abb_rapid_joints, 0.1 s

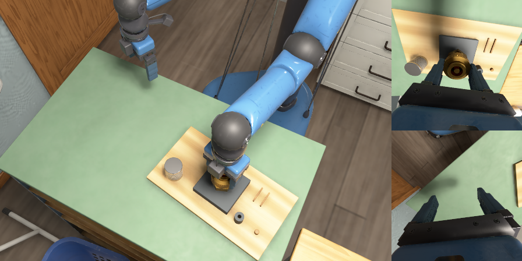R joints -21 25 86 0 -111 21, 544 -38 121, 0 0 -100, 0 100 0, 94. L joints 16 25 83 0 -107 -3, 562 358 106, 1 0 -100, -22 97 0, 58. Torso joints 777. Camera 813 594 957, -28 -39 -88, -81 59 0
T_ROB_R: MoveAbsJ [-20.9,24.8,85.8,0.0,-110.7,20.9], vmax, fine, tool0;
T_ROB_R: g_MoveTo 94.0;
T_ROB_L: MoveAbsJ [16.5,24.9,82.9,0.2,-107.4,-3.4], vmax, fine, tool0;
T_ROB_L: g_MoveTo 58.1;
Set_torso [777.1];

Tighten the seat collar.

T_ROB_R: MoveAbsJ [-20.9,24.7,86.0,0.0,-110.7,20.9], vmax, fine, tool0;
T_ROB_L: MoveAbsJ [16.4,25.0,82.9,-0.1,-107.9,-30.4], vmax, fine, tool0;
T_ROB_L: g_MoveTo 48.3;
